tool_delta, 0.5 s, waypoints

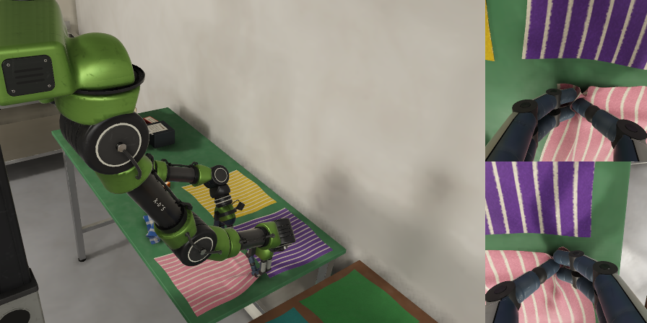R 140 1057 1042, 0 100 1, 60 1 -80, 0, tips 0 -17 143, 12 -6 143, -12 -5 142. L 21 1057 1195, 0 100 0, 60 -1 -80, 0, tips 0 16 143, 12 4 143, -12 5 143. Base. Camera 1071, 4 52 85, 100 -9 0

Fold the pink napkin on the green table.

R482501465498510501500t500524488i500487492m500486492 L482500464501510500501t500477489i500515490m500514491 B500500500
